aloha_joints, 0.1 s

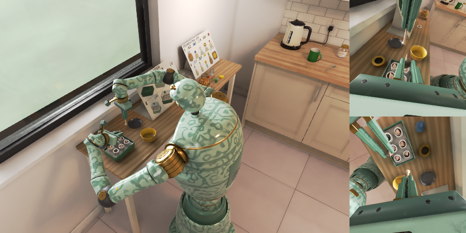R joints 115 5 -92 70 -115 113 132, 547 13 1011, 1 1 -100, 97 -24 1, 4. L joints 61 44 -45 100 -92 76 107, 524 99 957, 3 -88 -47, -100 -4 -1, 16. Torso joints 247. Base. Camera -282 815 1983, 39 -64 -66, -85 -52 0
[1.065, 0.770, -0.784, 1.750, -1.605, 1.325, 1.873, 0.14, 2.009, 0.082, -1.610, 1.222, -2.005, 1.980, 2.301, 0.03, 0.247, 0.000, 0.000, 0.000]

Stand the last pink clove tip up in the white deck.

[1.053, 0.846, -0.809, 1.719, -1.610, 1.374, 1.775, 0.09, 2.010, 0.082, -1.610, 1.221, -2.004, 1.980, 2.300, 0.00, 0.247, 0.000, 0.000, 0.000]
